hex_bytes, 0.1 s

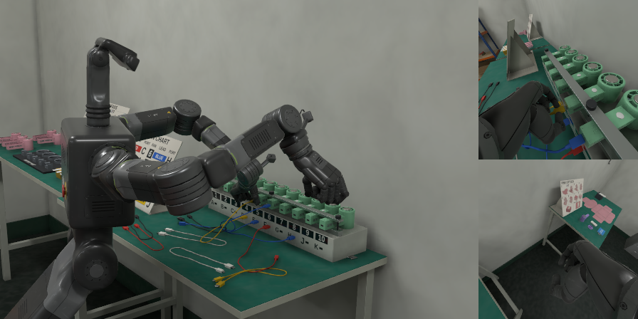R 207 452 1381, 5 96 29, 86 10 -49, 11, tips 17 29 106, 17 66 108, 6 43 74, -10 40 65, -21 39 60. L 59 673 2041, 35 89 30, 56 6 -83, 2, tips 17 -34 106, 19 -57 108, 7 -45 62, -11 -43 56, -22 -42 51. Base. Camera 776, 0 25 97, 100 -1 0

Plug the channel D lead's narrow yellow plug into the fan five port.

800800800800800800E33800800800800800800800800800800800800800800800800800800800800800FFF800800800800800800800800800800800800800800800800800800
